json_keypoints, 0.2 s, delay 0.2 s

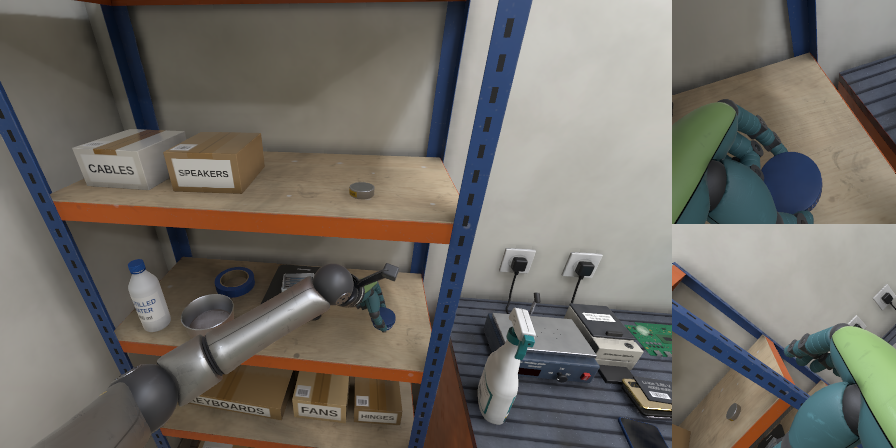R 423 -116 571, 31 93 -18, 94 -33 -10, 96, tips 15 -12 123, 21 106 124, 4 106 125, -13 107 122, -28 104 102. L 666 192 85, 16 -42 -89, -94 -35 0, 33, tips 15 -13 124, 15 -77 125, 6 -45 63, -10 -42 56, -22 -41 51. Camera 131 41 630, 78 39 -49, 45 -89 0
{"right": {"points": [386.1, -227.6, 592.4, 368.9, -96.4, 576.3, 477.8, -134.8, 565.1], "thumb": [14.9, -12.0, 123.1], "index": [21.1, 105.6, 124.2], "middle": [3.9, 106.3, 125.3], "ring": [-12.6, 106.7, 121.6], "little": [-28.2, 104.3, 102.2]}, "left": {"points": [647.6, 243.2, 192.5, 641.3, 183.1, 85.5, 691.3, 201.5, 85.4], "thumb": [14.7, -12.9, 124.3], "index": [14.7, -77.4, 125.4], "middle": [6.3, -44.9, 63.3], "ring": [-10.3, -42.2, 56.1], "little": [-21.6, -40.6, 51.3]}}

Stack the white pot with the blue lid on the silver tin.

{"right": {"points": [385.9, -227.5, 592.4, 368.7, -96.3, 576.3, 477.6, -134.7, 565.2]}, "left": {"points": [629.2, 237.5, 210.4, 628.7, 179.9, 103.4, 665.1, 192.6, 103.3], "thumb": [15.1, -25.7, 122.5], "index": [15.9, -64.9, 123.6], "middle": [6.3, -45.5, 62.5], "ring": [-10.2, -43.7, 55.5], "little": [-21.5, -41.3, 50.7]}}
